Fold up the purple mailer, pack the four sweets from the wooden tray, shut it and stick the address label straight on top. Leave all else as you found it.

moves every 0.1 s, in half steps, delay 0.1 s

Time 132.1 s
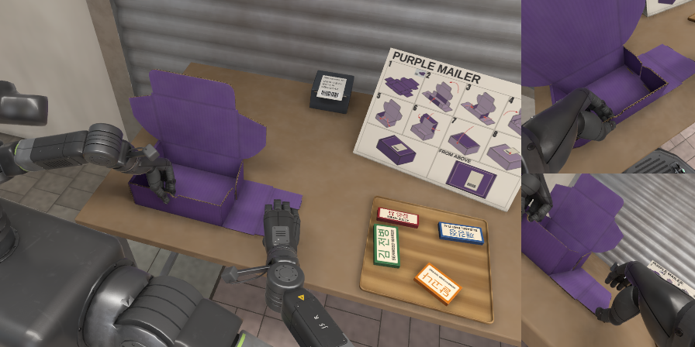C547 R507703390500580560500440580051t515514625i521579625m504579626r488580621l473582609e541660273 L444701412519591464460474412000t516460624i522448625m505448625r488449621l472450610e348674412

L504464518479500506500
R501498504 L504466518479500506500
R502500510 L504464518479500506500
R504506516 L504468516481500505500
R506510528 L502478510487500505500
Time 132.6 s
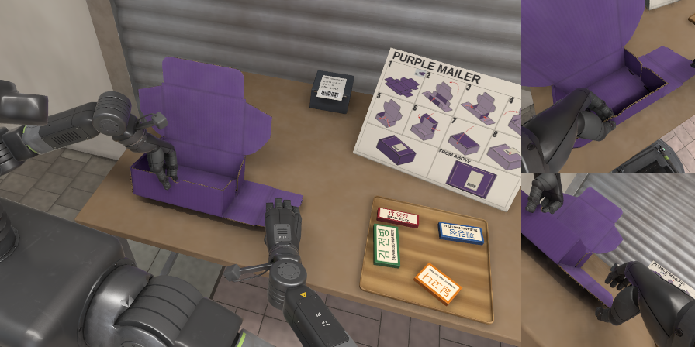C547 R508704392499580560499440580051t515514625i521579625m504579626r488580621l473582609e541661274 L445693416515585449462458418000t516460624i522448625m505448625r488449621l472450610e353669416

R510512539 L500490504
R513512546
R512508543 L497500499
R507494531500498500500 L495508493506500498500
R504478518500496500500 L493516488513500495500
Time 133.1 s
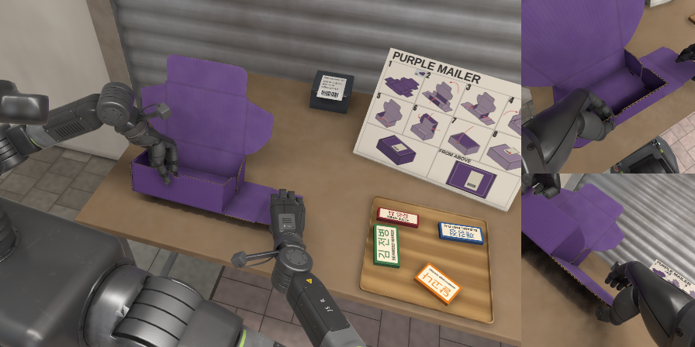C547 R511706401499580560499440580051t515514625i521579625m504579626r488580621l473582609e541667281 L446692416515584448462456419000t516460624i522448625m505448625r488449621l472450610e354668416

R499470509502492499500 L491524482519500493500
R495470504502490499500 L490526480521500494500
R490474502500488500500 L490530480521500494500
R487474500500488500500 L493530481521500494500
R482474498500488500500 L493534481521502492500e478516487
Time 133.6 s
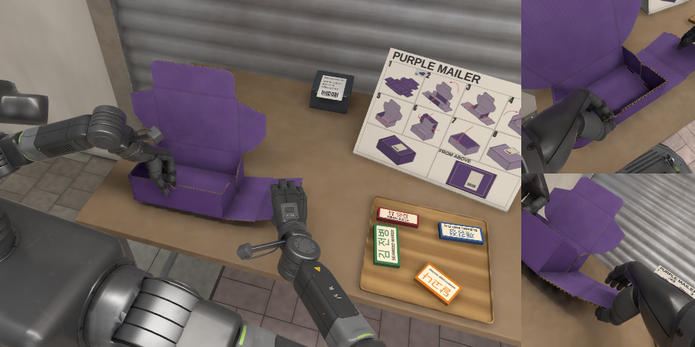C547 R510700403494580560492440579051t515514625i521579625m504579626r488580621l473582609e544661283 L444699412519591464460473412000t516460624i522448625m505448625r488450621l472450610e349673413

R478472498500486500500t499501499 L494532483519502493500
R471460502500482500500 L493528488513502495500
R465446509500480500500 L495522493
R458440513502476499500t500503500
R452442516502476499500
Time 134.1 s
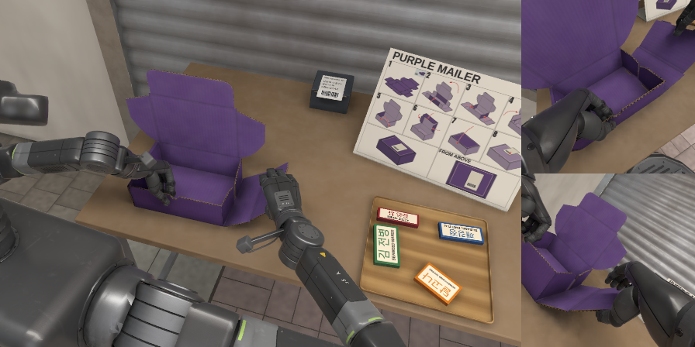C547 R503690404485579559480439577052t514513624i521579625m504579626r488580621l473582609e547653287 L444704410523594473459484410000t516460624i522448625m505448624r488451620l472450610e346675411

R447448518500476500500 L497512499497500503500
R443452519500476500500
R437458521501474502500
R434464523503476501500
R432472523503476501500
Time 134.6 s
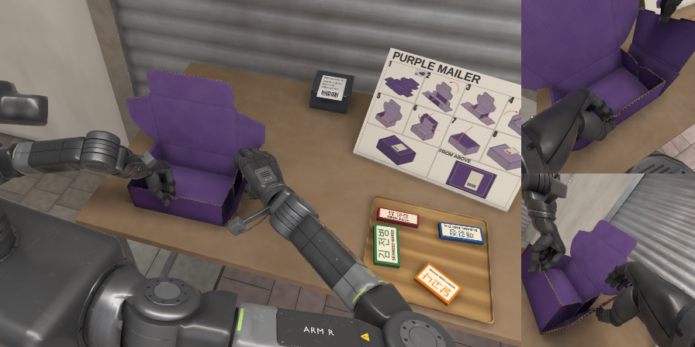C547 R488679408473579555464439570051t514514624i521579625m504579626r488580621l473582609e550646299 L444704410523594473459484410000t516460624i522448625m505448624r488451620l472450610e346675411

R433480521500478500500t501503501
R454486515500484500500 Lt504464480i497525486r499501499
Rt502502500
hold
Lr500500501
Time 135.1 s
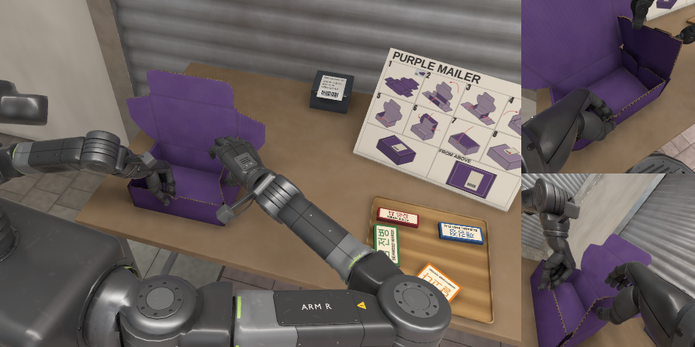C547 R479677410467579552457438566049t515515624i521579625m504579626r488580621l473582609e550643307 L444704410523594473459484410000t517460624i521448625m505448624r487451620l472450610e346675411

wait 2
R480500510497498499500t500503500i500499500m500499500r500499500l500498500 Lr501502499
R463504516495496498500t500508499i500496499m500497499r500497500l500497500
R454510519494498496500t501515498i500492499m500495499l500497500
R461514515494502496500t502519497i500490499m500494499r500496500l500497500
R463518509495506498500t502521495i500489499m500493499
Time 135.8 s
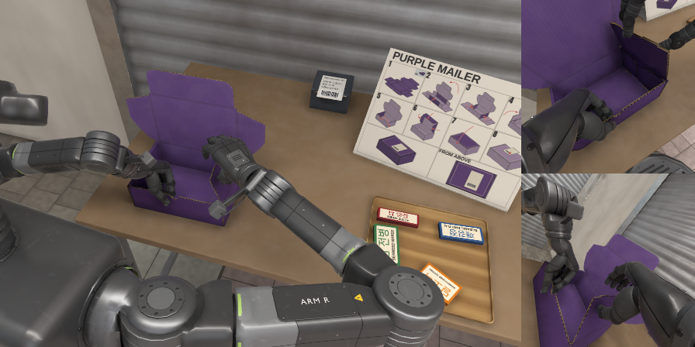C547 R473678413468581549455441567036t514524623i521573625m504576625r488577621l473579609e549647315 L444704410523594473459484410000t517460624i521448625m505448624r488450620l472450610e346675411

R467522508495506498500t502512497i500493499m500494499r500496500l500496500e489534528
R482528503491506493500t500488503i500503501m500499501
R499530496486504490500t500486504i500503501m500500501l500498500
R510530492483504489500t500487504i500502501m500499501r500496500l500496500
R515528490483506489500t501493501i500500501m500499500r500497500l500497500
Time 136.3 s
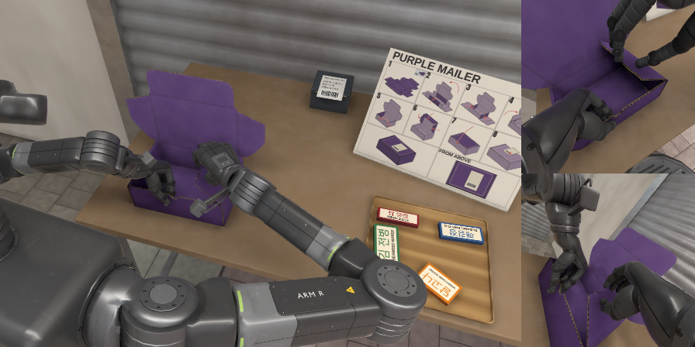C547 R469685413474586543455449574027t514528623i521569625m504570625r488572621l473575609e548650319 L444704410523593473459484410000t517460624i521448625m505448624r488450620l472450610e346675411

R516522481486508490500t501494501
R514518469487510494500t501491501i500503500m500502500r500502500l500502500
R512512468492508496500t502491501m500503500r500503500
R510508475495508498500t502492501i500503500l500502500 Lt503464481
R508506480495508498500t502492500i500504500m500504500r500504500l500504500
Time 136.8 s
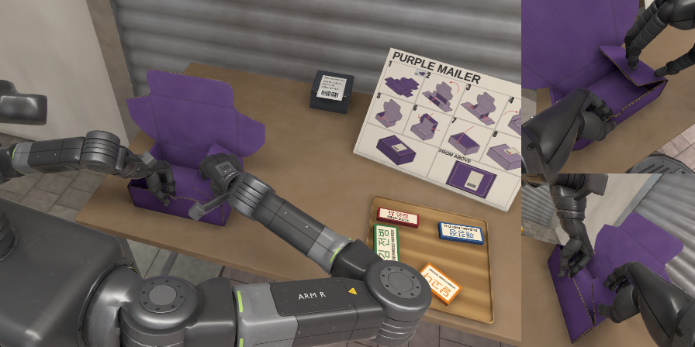C547 R473689407482591536458460581038t515520625i521572625m504572625r488572621l473574609e548649316 L444704410523593473459484410000t517460624i521448625m505448624r488450620l472450610e346675411

R506506483497508499500t500497500i501503500
R507508485505510502500i501505499m500504500r500504500l500505500
R506512487515512507500i501504499m500504500r500504500
R507516489523512511500t499499500i500504500m500504500r500504500l500504500
R505516490528512511500
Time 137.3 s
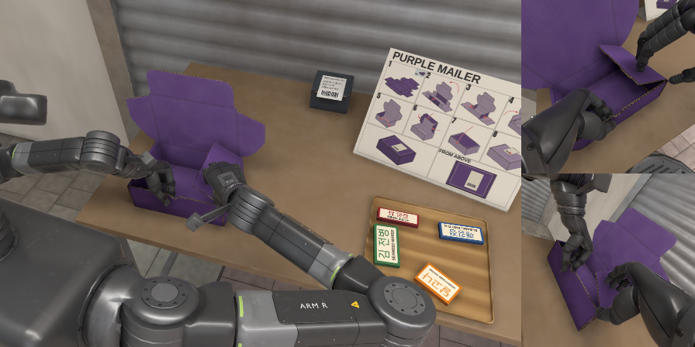C547 R475691404483589542466454582049t515515625i522581625m504578625r488578621l473580609e548655308 L444704410523593473459484410000t517460624i521448625m505448624r488450620l472450610e346675411

R503516497527514509500
R501514504526514507500i500499500
R500510506517510506500i500498500
Ri500497500
hold
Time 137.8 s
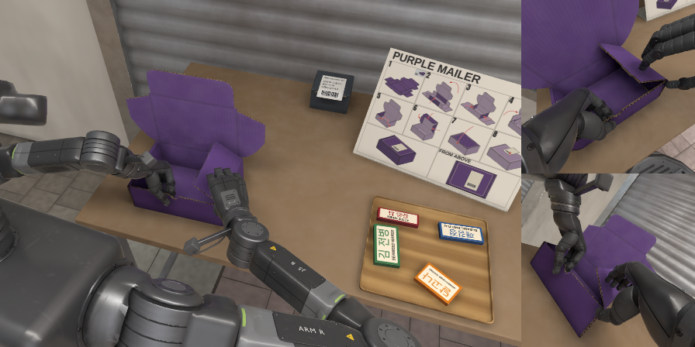C547 R476694404481578560477437574052t515514625i521583625m504579625r488580621l473582609e545665301 L444704410523594473459484410000t517460624i521448625m505448624r488450621l472450610e346675411

Rt500501499i500496500
L497512499
R497504503496500495500i500496500
R494506507488498492500i500496500
R489508511481498488500i500496500 Lt502464480
R490512512477498485500t500501500i500496500
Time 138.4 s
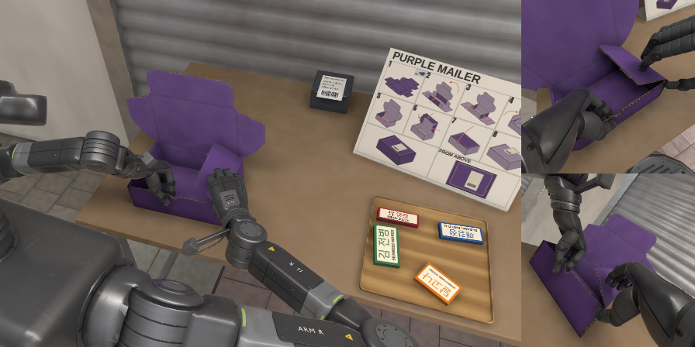C547 R475694404483581557475441577051t515514624i521580625m504579625r488580621l473582609e546664305 L444704410523594473459484410000t517460624i521448625m505448624r488450620l472450610e346675411

R486514514477498483500
R481514513477496483500
R481514513479498482500t500501501e495486566
R483512511482500479500
R488510507483502477500t500503500
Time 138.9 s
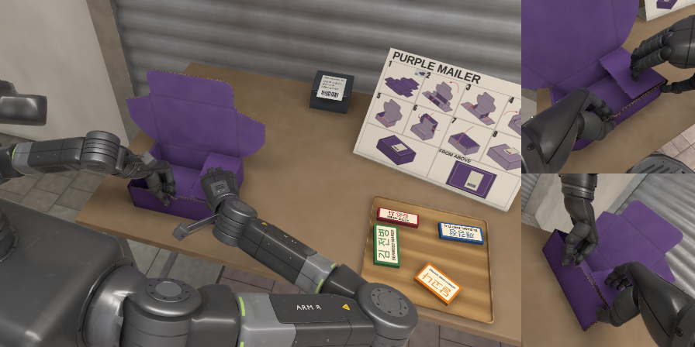C547 R472698406495591540467460586050t515513624i521577625m504579625r488580621l473582609e545660319 L444704410523594473459484410000t516460624i521448625m505448624r488450620l472450610e346675411

R489510506483504477500i500501500
R492510507483504477500t499503500
R492512507485502476500i500502500
R494510507488502479500t499503500
hold
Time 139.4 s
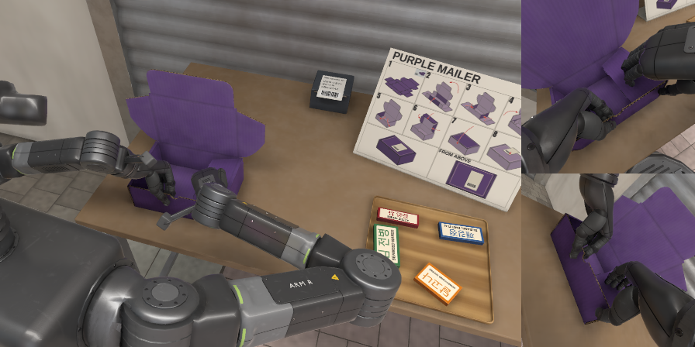C547 R471701407515595528463479591050t515514625i521578625m504579625r488580621l473582609e541660333 L444704410523593473459484410000t516460624i521448625m505448624r488450620l472450610e346675411

hold
hold
R504502500497494503500t499500500i500503500m500503501r500503500l500503500
R506502500498490505500t499494500i500508500m500510501r500508500l500506500
R509502497496486508500t499492500i500508500m501511501
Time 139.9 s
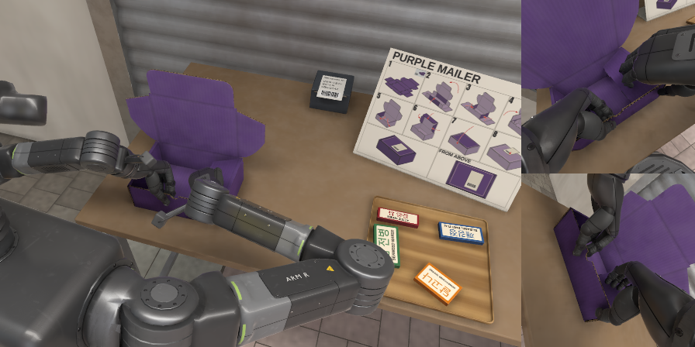C547 R471701407517595525461483590052t515513625i521581625m504581625r488582622l473584609e542659332 L444704410523593473459484410000t516460624i521448625m505448624r488450620l472450610e346675411

R509502497496484508500t499492499m501509500
R512498498495478508500t500497500l500502500
R515498499493470509500
R518498502490464508500
R517498504490462508500m500498500
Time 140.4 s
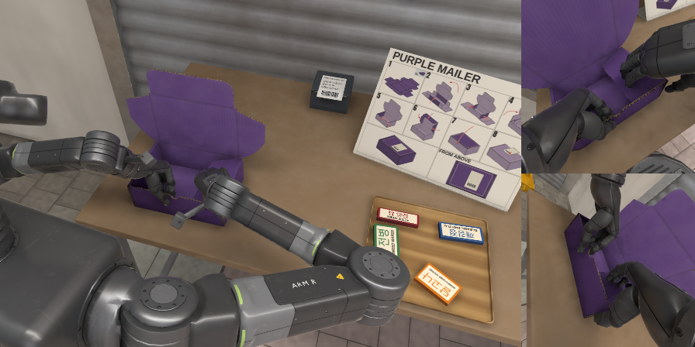C547 R474701406506597523445484582070t514506625i521588625m505593625r488587621l473590609e546652325 L444704410523593473459484410000t516460624i521448625m505448624r488450620l472450610e346675411

R515496507489460506500m499496500
R514496510491460505500i500499500m499495500
R513496512491460505500m500495500
R511498511491462503500t501501500i500497500m500497500r500497500l500498500
R509498512490460502500t501503500i500494500m500495500r500495500l500496500
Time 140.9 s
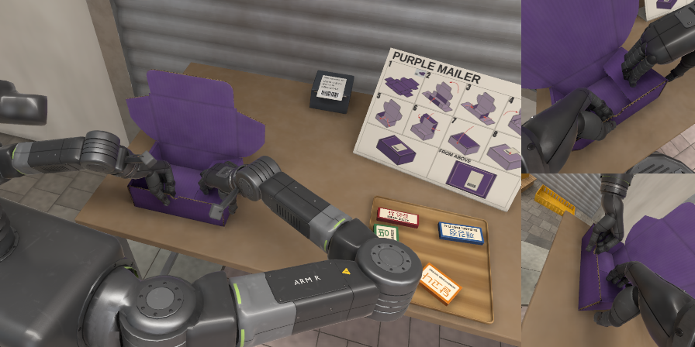C547 R477701408494599515422486561068t515506625i521587625m504590625r488587621l473589609e546646327 L444704410523593473459484410000t516460624i521448625m505448624r488450620l472450610e346675411

R507498512492460501500m500495500r500495500l500496500e487502535
R505498513492460501500t500504500i500495500m500495500r500495500l499495500
R503498514491462499500t500503500i500495500m500495500r500495500l500495500
R500500511492468496500t500504500i500495500m500495500r500495500l500495500
R498500507494476496500t500504500i500495500m500495500r500495500l500495500
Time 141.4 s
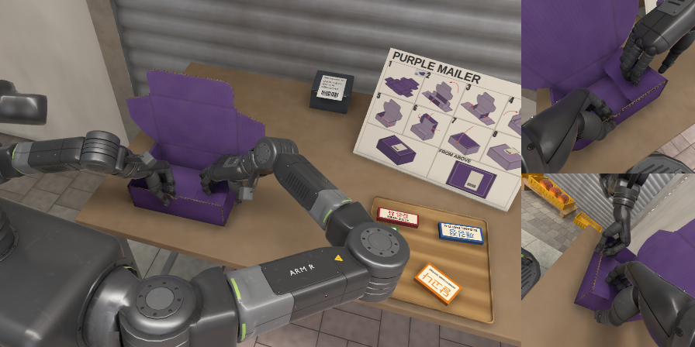C547 R478700410490599505406489533057t515511625i521581625m504584625r488579621l473581609e542648336 L444704410523593473459484410000t516460624i521448625m505448624r488450620l472450610e346675411

R495502504495488493500t500504500i500495500m500495500r500495500l500495500
R494502502497496493500t500504500i500495500m500495500r500495500l500495500
R494502500497500493500t500504500i500495500m500495500r500495500l500495500
R494502500498500494500t500504500i500495500m500495500r500495500l500495500
R494506500497500491500t500505500i500495500m500495500r500495500l500495500
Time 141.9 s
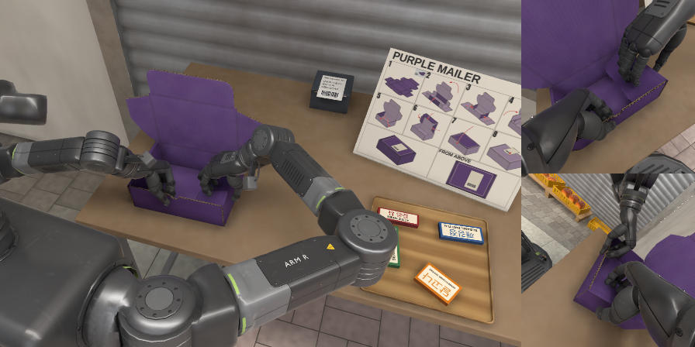C547 R477700411494600502403494525046t515517625i521576625m504579625r488571622l473573609e540647340 L444704410523593473459484410000t516460624i521448625m505448624r488450620l472450610e346675411

R496508501497500486500t500505500i500495500m500495500r500495500l500495500
R498512501496500482500t500505500i500495500m500495500r500495500l500495500
R500514500494500479500t500507498i500496499m500499499r500501500l500502500
R500516500493500475500t500508498
R499516498492502473500t500508499i500496500m500499500r500499500l500503500e485476529
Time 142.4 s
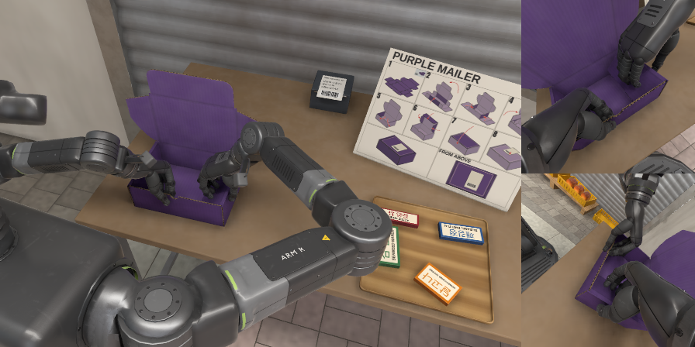C547 R477702411507600498403508525035t515522624i521571625m504573625r488567621l473569609e538644345 L444704410523593473459484410000t516460624i521448625m505448624r488450620l472450610e346675411

R499518498493502475500r500499500l500499500e483476530
R499516498493500475500i500497499
R500516500494500477500t501508499i500496499m500497500r500499500l500497500
R502514499494500479500t501509498i500496499
R504510499497500486500t501510498i500496500m500497500
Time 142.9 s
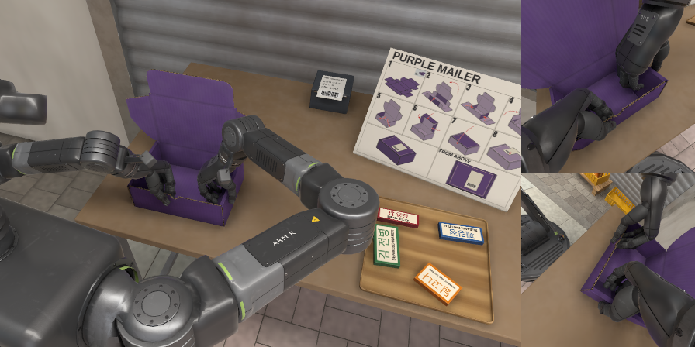C547 R478705411528596492407529525026t515527624i521566624m504570625r488566621l473568609e534640352 L444704410523593473459484410000t516460624i521448625m505448624r488450620l472450610e346675411

R501506497t501510498i500496500m500497500r500499500l500498500 Lt501464480m499504498r500501500
R503504497500500496500t501510497i500495499
R503506497t501512497i500494499m500497499r500499500l500498500
R506508498499500496500t501513497i500492499m501497499r500498500l499498500
Rt501514496i500491498
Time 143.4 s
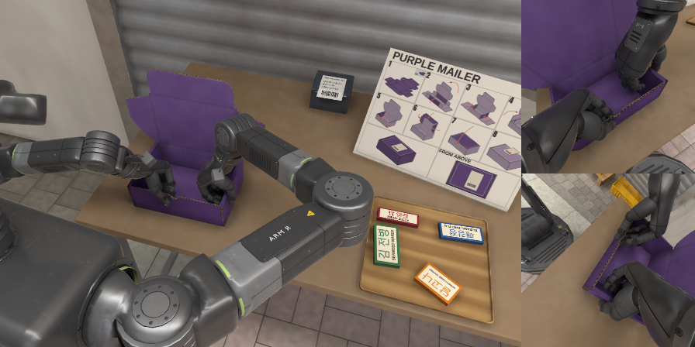C547 R479706411532594492409533524022t516530624i521565625m504568625r488565621l473565609e533639353 L444704410523593473459484410000t516460624i521448625m504448624r488450621l472450610e346675411

R507508497t501515496m500496499l500499500
R509510497499500496500t501516495i499490497r500498499
hold
R511512496498500494500t501518494i499489497m500495498r500498499
hold
Rt502520493i500488496
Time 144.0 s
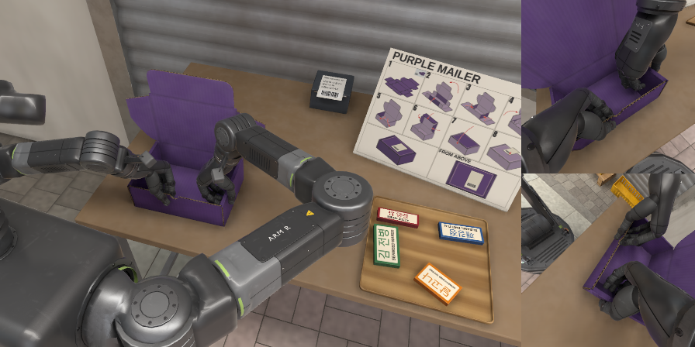C547 R479706411533594492409534524021t515530624i521565625m504567625r488564621l473564609e533639353 L444704410523593473459484410000t516460624i521448625m504448624r488450621l472450610e346675411

hold
Rt502521492i500486496m501494498
Rt502522492
hold
R509508497501502502500t502524491i499485496m500493498r500497499
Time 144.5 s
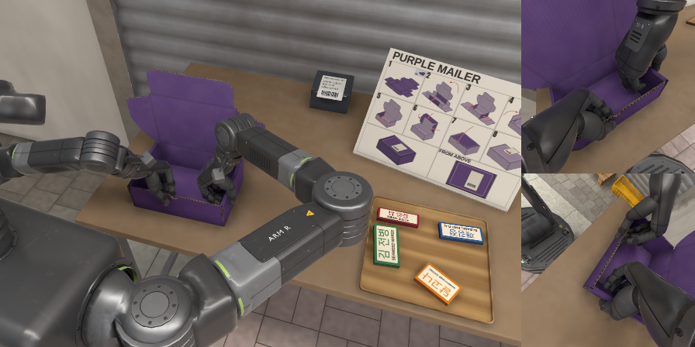C547 R479706411533594492409534524020t516531623i521565624m504567624r488564621l473564609e533639353 L444704410523593473459484410000t516460624i521448625m504448624r488450621l472450610e346675411

R509504497503502514500
R507502497506500523500t502525490i499483495m500492498
R506498498508500527500
R504496499509500531500t503527489i500481494m500491497l500498500
R504496499508502533500t503528489i500480493m500491497r500496499
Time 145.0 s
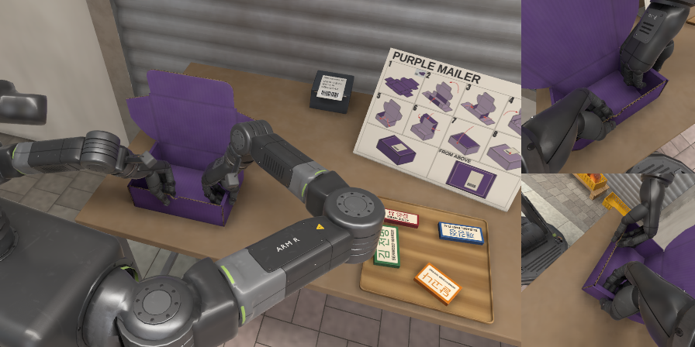C547 R480705411514599497404514525016t515533623i521564625m504565624r488563621l473564609e538644345 L444704410523593473459484410000t516460624i521448625m504448624r488450621l472450610e346675411

R506496498509502535500t503529488i499480493
R506498498509500537500t503530487i498479492m500492497l500499500
R506498498511500536500e513532461 Lt500465480r500502499
R506498498511500536500t504530486i499478491m501491497r501495499
R504498500509502529500
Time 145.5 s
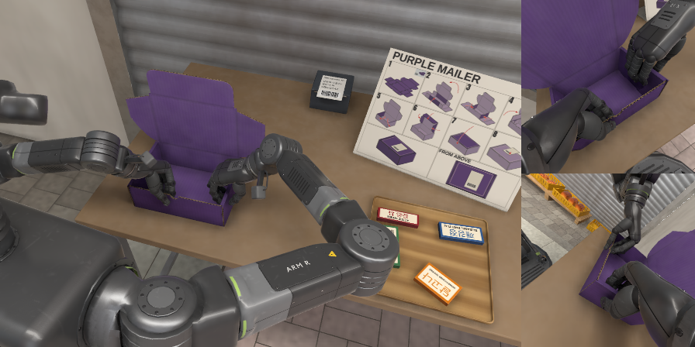C547 R480705410484599505405483525012t515536623i520563625m504563624r487563621l473562609e542652336 L444704410523593473459484410000t516460624i521448625m504448624r488450621l472450610e346675411

R503498501504502518500t505531484i500477490m501491496r501494498l500497499
hold
Rm500491496r500493498
hold
hold
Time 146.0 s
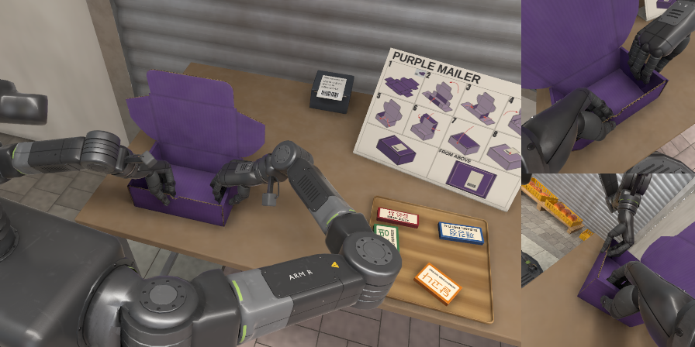C547 R481705410477597506406476525008t515537622i521559624m504560624r488561621l473562609e542654334 L444704410523593473459484410000t516460624i521448625m504448624r487450621l472450610e346675411

Rt504529486i499481492m500494498r501494498
hold
Rt504530485i498483493m500494498l500497500
Rt504531485i497482492
hold
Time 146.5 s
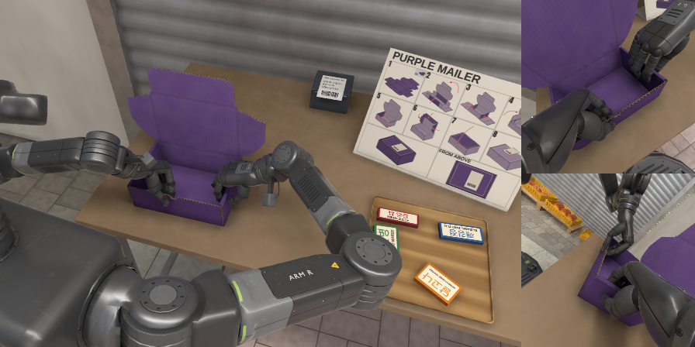C547 R481705410477597507406476525004t516539622i521557624m504558623r488559620l473561609e542654334 L444704410523594473459484410000t515460624i521448625m504449624r488451621l472450610e346675411

R494498500499500498500l500496499
R492500501498500488500
R490502502494500477500
R490504502491500471500
R490508502491502469500
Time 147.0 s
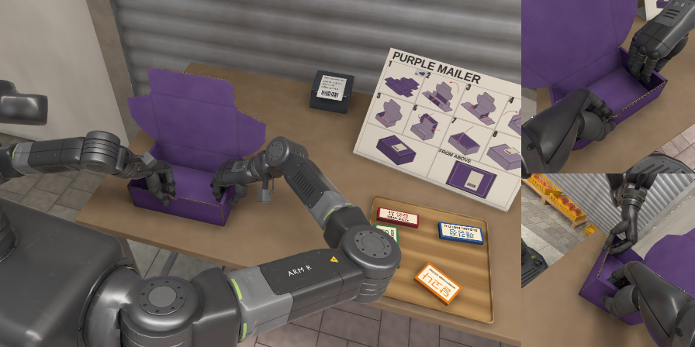C547 R481705410489599503404489525004t516539622i521557624m504558623r488558620l473559609e541651337 L444704410523594473459484410000t515460624i521448625m504449624r488451621l472450610e346675411

R490510502491502469500
R490512502491502469500e486468537
R490516502491500469500
R492518501490500467500
R492520501490500467500
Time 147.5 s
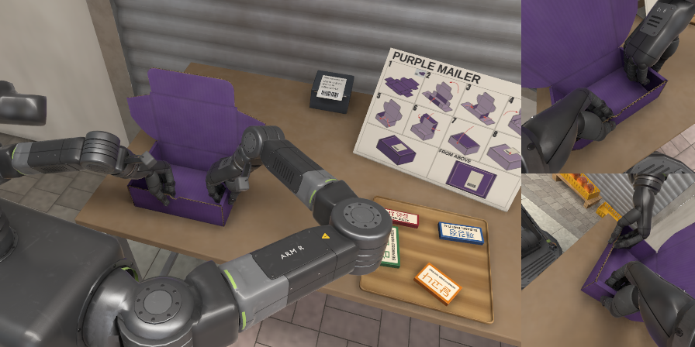C547 R480705411515599497404515526004t516537623i521555623m504556622r488556619l473557608e538643346 L444704410523594473459484410000t515460624i521448625m504448624r487451621l472450610e346675411

R492522501490500467500t505535481i499484493r500500501
R494524500490500467500
R496526500491500471500
R497526497493500481500t504537480r500498500
R499524496
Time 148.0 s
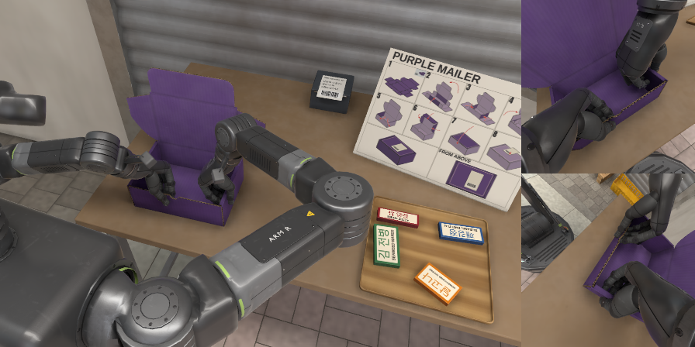C547 R480706411535593491410536525005t516535623i523554622m504556622r488556620l473557608e533639354 L444704410523594473459484410000t516460624i521448625m504448624r487451621l472450610e346675411

hold
Rr500498499
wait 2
R499510496
R499498496t503530487i498489496m501497499
R499498496t501510497i499496499m500499500r500499500 Lm501503499r500501500
Rt500499500i500500499m500500499r500501500l500501500
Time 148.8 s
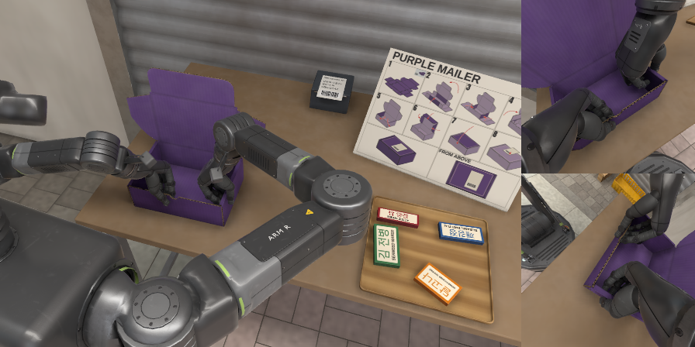C547 R480706411535593491410536524006t516535623i523555623m504556622r488555620l473557608e533639354 L444704410523593473459484410000t516460624i521448625m504449624r488451621l472450610e346675411

Rt500499500i500501500m500501500l500502500
Rt500499500i501501500m500502500r500502500l500503500
R499498498t500499499i500502500m500503500r500503500l500503500
Rt500494500i500506501m500507501r500508500l500507500
Rt500487500i500516502m500513502r500514501l499514501
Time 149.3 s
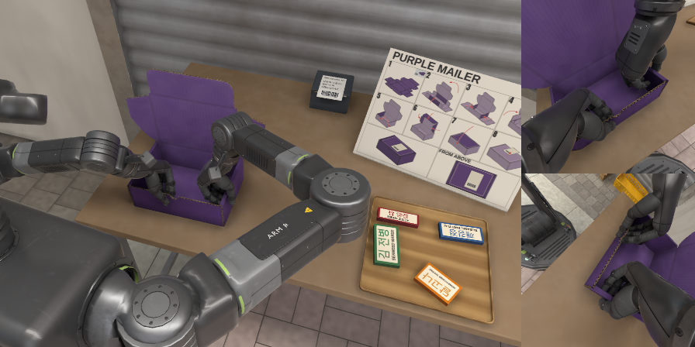C547 R480706411537592490411538524012t516531624i523557623m504559622r488558620l473561608e532638354 L444704410523593473459484410000t516460624i521448625m504448624r487450621l472450610e346675411

Rt499488501i499517502m500513503r500514501l500513501
Rt499493501i499510501l500510500
Ri498503500m500504501r499504500l500504500
hold
Rm500501500r500501500
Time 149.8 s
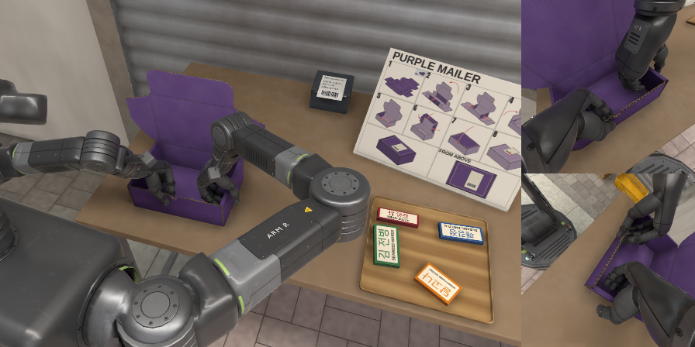C547 R480706411537592490411539524040t515519625i521574625m504574625r488574621l473577609e532638354 L444704410523593473459484410000t516460624i521448625m504448624r487450621l472450610e346675411

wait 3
R500498500501500502500
R502492499503500514500
R504488499508500527500e524510468
R506486498511500534500
R504478499511500534500t500499500i500503501m500502500r500502500l500502500
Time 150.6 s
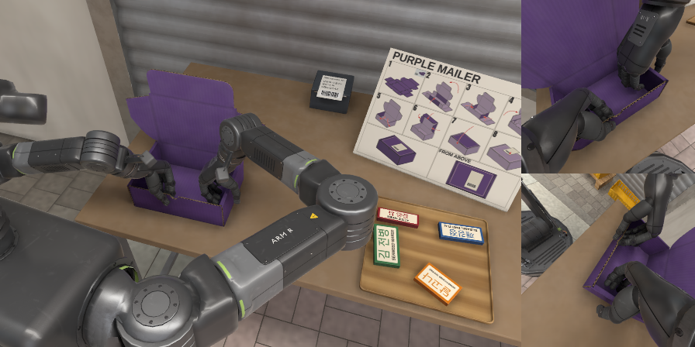C547 R480704411524597494406524525040t515519625i521574625m504574625r488574621l473577609e536640349 L444704410523593473459484410000t516460624i521448625m504448624r487450621l472450610e346675411

R506448498511498524500 Lm500502499r500502499
R511414496512496510500i500502500 L497510499
R538412488513496501500 L497504499
R569434479513498501500t500498500i500501500m500502500r500502500l500502500e532474437 L497498499
R596466471513498501500t500493500i500507500m500507500r500507500l500505500e537488420 L496496500499504503500
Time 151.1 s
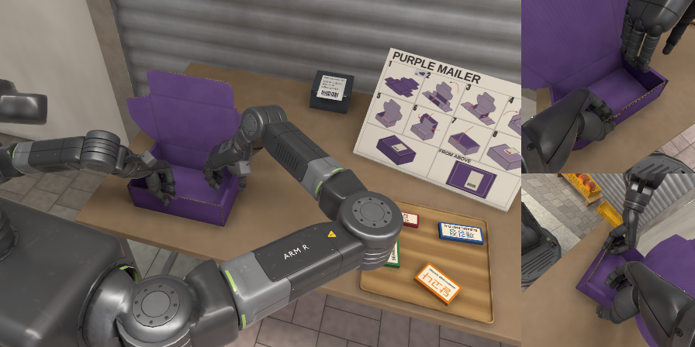C547 R487689409513599505404511525044t515518625i521577625m504576625r488577621l473579609e543637337 L444704410522593472459483410000t515460624i521448625m504448624r487450621l472450610e346675411

R606484469513496501500t500487500i500512500m500512500r500512500l500509500e533498415 L494496500500508500500
R609496466513496500500t500484500i500516500m500516500r500516500l500512499e527510417 L494498502500512500500
R610498468513496500500t500488500l500509498e521506420 L494498502500512500500
R610500468513496500500l500505498e516504428 L494500502500512500500
R608498470513496500500r500502500l499504498 L493498503499512498500t500473487i498519490
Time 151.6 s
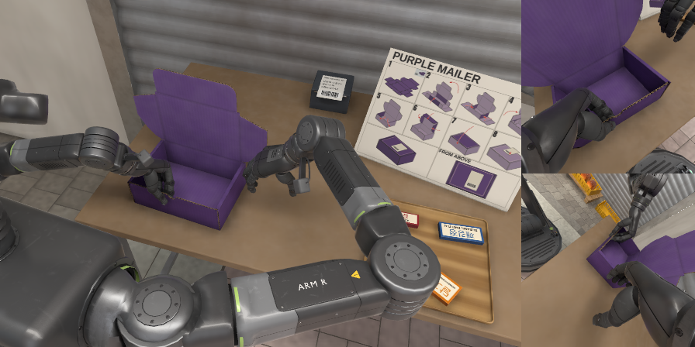C547 R513687402511598517403507522080t515500625i521594626m504594625r488595621l473593608e549637317 L443703411519594471452483414000t515460624i521448625m504447625r487450621l472450610e344674411

R608496468513496500500 Lt500490497i499507498m500501500r500501500
R608498468513498500500 Lt500501500i500499500m500499500r500499500l500499500
R608498468513498501500l500501500 Lt500501500i500499500m500499500r500498500l500498500
R610498468513496501500 Lt500501500i500498500m500498500r500498500l500497500
R608498468513496500500 Lt500501500i500498500m500497500r500497500l500497500
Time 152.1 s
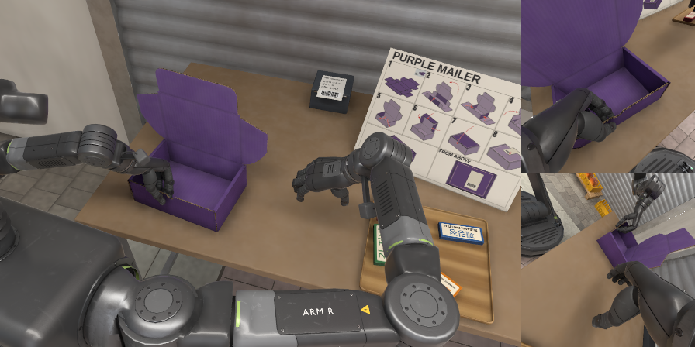C547 R540686395509595528402503520081t515499625i521594626m504595625r488595621l472597606e551639304 L442703411519593470449483416002t515463624i521445626m504446625r487448621l473448610e343673411

R608498468513496500500e501498485 Lt500505499i500494499m500494500r500493500l500495500
R608498470513496500500e500498494 Lt500512499i500489499m500489500r501490500l500487500
R608496470513498500500e501498502 L497490499t500502500i500497500m500498500r501495500l499493500
R606502469513498500500e500506511 L496452500t500504501i500495501m500496501r501493500l500491500
R600510471511498500500e498510524 L494412500502502499500t500507500i500492500m500492500r500490500l501491500
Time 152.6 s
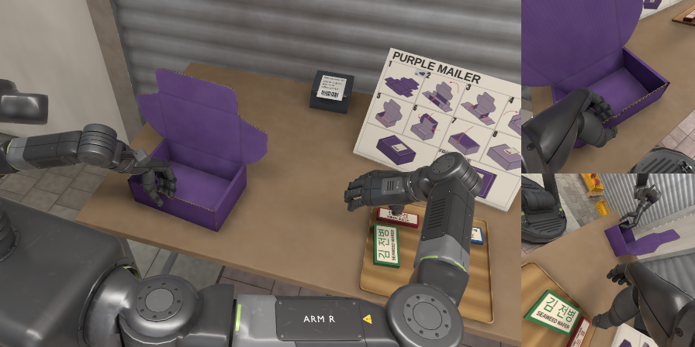C547 R568686388507592539402500518081t515499625i521594626m504595625r488595621l472596606e551639303 L442701411519593470449483416016t515470624i521438625m504438625r488438621l472436610e343672412

R569544479506498500500e497516527 L483404506506512498500t500513500i500486500m500485500r500486500l500489500
R534572489e495522521 L470430511510524498500t500515500i500485500m500485500r500485500l500487500
R507560495 L458456518516534496500m500490500l500489499
R499524498 L451472518517536494500l500492499
L449480519517538494500
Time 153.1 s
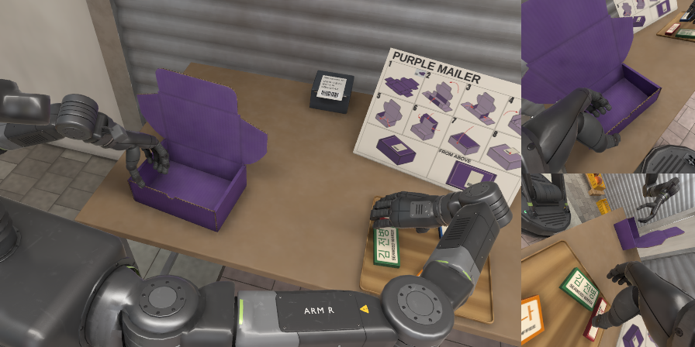C547 R577697385506591542401499517081t515499625i521594626m504595625r488595621l472596606e550643307 L435685414516596475433492426051t515486624i521420625m504420625r488420621l473418609e335663413

L449484519517538494500
L449484519517538494500
L449486519517538494500
L448486520517538494500
L448486520517538494500
